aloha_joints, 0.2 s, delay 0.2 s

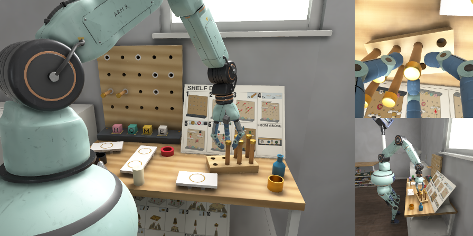R joints 36 48 92 -7 33 -91, 414 -356 112, -5 -12 -99, 49 86 -13, 32, tips 0 -24 147, 21 12 147, -21 11 147. Torso joints 301. Base. Camera -424 -311 502, 93 15 -33, 15 -99 -2
[0.630, 0.842, 1.607, -0.118, 0.585, -1.580, 0.22, 0.000, -0.024, 0.147, 0.021, 0.012, 0.147, -0.021, 0.011, 0.147, 0.301, 0.000, 0.000, 0.000]

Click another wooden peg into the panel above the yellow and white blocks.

[0.631, 0.851, 1.606, -0.120, 0.575, -1.579, 0.17, 0.000, -0.018, 0.147, 0.017, 0.010, 0.147, -0.016, 0.008, 0.147, 0.301, 0.000, 0.000, 0.000]
